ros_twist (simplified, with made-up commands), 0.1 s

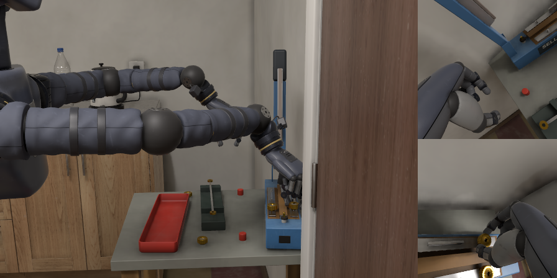R 719 -70 81, -3 2 -100, 72 -69 -4, 7, tips 16 32 124, 16 65 125, 7 43 65, -10 41 58, -21 40 52. L 622 276 151, 0 0 -100, -97 24 0, 19, tips 15 -23 125, 15 -70 126, 6 -43 74, -10 -41 66, -22 -39 59. Base. Camera 374 -1163 525, 13 96 -24, 99 -14 -2

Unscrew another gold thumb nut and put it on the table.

right_twist: {linear: {x: 0.000, y: 0.000, z: 0.000}, angular: {x: -0.01, y: 0.01, z: 1.84}}
right_gripper: {position: 0.000}
right_thumb: {thumb_x: 0.000, thumb_y: 0.000, thumb_z: 0.000}
right_index: {index_x: 0.000, index_y: 0.000, index_z: 0.000}
right_middle: {middle_x: 0.000, middle_y: 0.000, middle_z: 0.000}
right_ring: {ring_x: 0.000, ring_y: 0.000, ring_z: 0.000}
right_little: {little_x: 0.000, little_y: 0.000, little_z: 0.000}
left_twist: {linear: {x: 0.000, y: 0.000, z: 0.000}, angular: {x: 0.00, y: 0.00, z: 0.00}}
left_gripper: {position: 0.019}
left_thumb: {thumb_x: 0.000, thumb_y: 0.000, thumb_z: 0.000}
left_index: {index_x: 0.000, index_y: 0.000, index_z: 0.000}
left_middle: {middle_x: 0.000, middle_y: 0.000, middle_z: 0.000}
left_ring: {ring_x: 0.000, ring_y: 0.000, ring_z: 0.000}
left_little: {little_x: 0.000, little_y: 0.000, little_z: 0.000}
cmd_vel: {linear: {x: 0.000, y: 0.000}, angular: {z: 0.00}}
